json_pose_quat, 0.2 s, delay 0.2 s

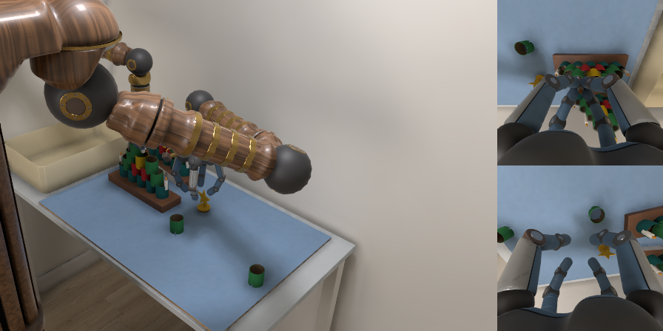R 538 -103 187, 0 0 -100, 85 53 0, 56, tips 0 -38 179, 38 0 179, 0 38 179, -38 0 179. L 546 165 239, -1 0 -100, -71 71 1, 9, tips 0 15 178, 14 0 177, 0 -14 178, -15 0 177. Base. Camera -380 -985 1021, 69 52 -50, 63 -77 7
{"right": {"position": [0.538, -0.103, 0.187], "rotation": [0.003, -0.486, -0.874, 0.000], "gripper": 0.056, "thumb": [0.000, -0.038, 0.179], "index": [0.038, 0.000, 0.179], "middle": [0.000, 0.038, 0.179], "ring": [-0.038, 0.000, 0.179]}, "left": {"position": [0.546, 0.165, 0.239], "rotation": [0.003, 0.383, -0.924, -0.002], "gripper": 0.009, "thumb": [0.000, 0.015, 0.178], "index": [0.014, 0.000, 0.177], "middle": [0.000, -0.014, 0.178], "ring": [-0.015, 0.000, 0.177]}, "base": [0.000, 0.000, 0.000]}

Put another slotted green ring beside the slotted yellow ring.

{"right": {"position": [0.523, -0.201, 0.162], "rotation": [0.001, -0.521, -0.854, 0.001], "thumb": [0.000, -0.037, 0.179], "ring": [-0.037, 0.000, 0.179]}, "left": {"position": [0.575, 0.134, 0.223], "rotation": [0.000, 0.383, -0.924, 0.000], "gripper": 0.000, "thumb": [0.000, 0.011, 0.176], "index": [0.009, 0.000, 0.175], "middle": [0.000, -0.009, 0.175], "ring": [-0.011, 0.000, 0.175]}}
